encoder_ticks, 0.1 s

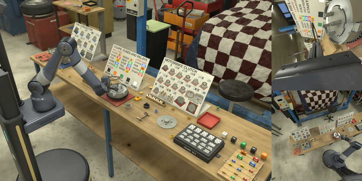R joints 53 44 99 81 77 -58, 482 -203 157, 78 56 -27, -16 -24 -96, 2. Torso joints 528. Base. Camera -509 -1438 1099, 60 59 -55, 70 -72 0
2651,2552,3170,2972,2920,1392,2,528,0,0,2048

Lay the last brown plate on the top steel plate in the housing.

2702,2636,3135,3025,2989,1373,0,528,0,0,2048
